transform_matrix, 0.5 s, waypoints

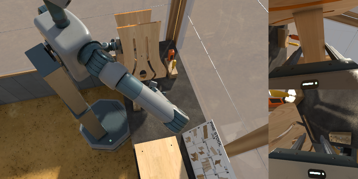R 380 -242 891, 33 58 -75, -75 -31 -58, 66. L 537 45 1034, 85 -53 0, 20 32 93, 100. Base. Camera -110 -730 2099, 29 39 -88, 75 -66 -5
right matrix: 0.567 -0.755 0.331 0.380 -0.754 -0.313 0.577 -0.242 -0.332 -0.577 -0.746 0.891; gripper: 0.066
left matrix: 0.496 0.197 0.846 0.537 0.783 0.321 -0.534 0.045 -0.376 0.926 0.005 1.034; gripper: 0.100
base: 0.000 0.000 0.000

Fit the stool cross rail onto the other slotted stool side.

right matrix: 0.573 -0.747 0.337 0.389 -0.762 -0.336 0.554 -0.250 -0.301 -0.574 -0.762 0.896
left matrix: 0.543 -0.100 0.834 0.528 0.825 -0.123 -0.552 0.029 0.158 0.987 0.016 1.049; gripper: 0.090
